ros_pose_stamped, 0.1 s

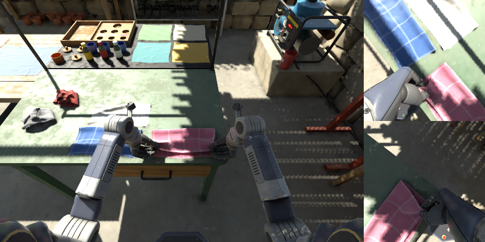R 482 -126 839, 12 74 -66, 13 -67 -73, 0, tips 16 45 124, 21 54 127, 3 43 123, -13 47 122, -28 49 109. L 486 111 838, 12 -75 -66, -13 -67 73, 0, tips 15 -41 124, 22 -51 126, 4 -44 124, -12 -47 121, -28 -49 109. Base. Head 0 52. Camera 108 0 1494, 61 0 -79, 0 -100 0
right_pose: {position: {x: 0.4818, y: -0.1264, z: 0.8387}, orientation: {x: -0.910, y: -0.034, z: -0.080, w: 0.405}}
right_gripper: {position: 0.0000}
right_thumb: {thumb_x: 0.0158, thumb_y: 0.0446, thumb_z: 0.1235}
right_index: {index_x: 0.0211, index_y: 0.0537, index_z: 0.1266}
right_middle: {middle_x: 0.0035, middle_y: 0.0428, middle_z: 0.1233}
right_ring: {ring_x: -0.0128, ring_y: 0.0468, ring_z: 0.1218}
right_little: {little_x: -0.0280, little_y: 0.0488, little_z: 0.1090}
left_pose: {position: {x: 0.4858, y: 0.1114, z: 0.8380}, orientation: {x: 0.909, y: -0.036, z: 0.082, w: 0.407}}
left_gripper: {position: 0.0000}
left_thumb: {thumb_x: 0.0147, thumb_y: -0.0407, thumb_z: 0.1243}
left_index: {index_x: 0.0216, index_y: -0.0508, index_z: 0.1258}
left_middle: {middle_x: 0.0044, middle_y: -0.0443, middle_z: 0.1236}
left_ring: {ring_x: -0.0124, ring_y: -0.0466, ring_z: 0.1212}
left_little: {little_x: -0.0277, little_y: -0.0488, little_z: 0.1087}
base: {forward: 0.0000, left: 0.0000, turn_left: 0.000}
head: {pan: 0.000, tilt: 0.907}

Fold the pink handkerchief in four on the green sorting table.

right_pose: {position: {x: 0.4809, y: -0.1269, z: 0.8385}, orientation: {x: -0.910, y: -0.034, z: -0.080, w: 0.405}}
right_thumb: {thumb_x: 0.0195, thumb_y: 0.0757, thumb_z: 0.1061}
right_index: {index_x: 0.0191, index_y: 0.0304, index_z: 0.1159}
right_middle: {middle_x: 0.0049, middle_y: 0.0364, middle_z: 0.1191}
right_ring: {ring_x: -0.0128, ring_y: 0.0467, ring_z: 0.1218}
right_little: {little_x: -0.0275, little_y: 0.0495, little_z: 0.1095}
left_pose: {position: {x: 0.4843, y: 0.1114, z: 0.8377}, orientation: {x: 0.909, y: -0.036, z: 0.081, w: 0.407}}
left_thumb: {thumb_x: 0.0201, thumb_y: -0.0757, thumb_z: 0.1052}
left_index: {index_x: 0.0185, index_y: -0.0280, index_z: 0.1144}
left_middle: {middle_x: 0.0049, middle_y: -0.0390, middle_z: 0.1203}
left_ring: {ring_x: -0.0124, ring_y: -0.0465, ring_z: 0.1211}
left_little: {little_x: -0.0276, little_y: -0.0488, little_z: 0.1087}
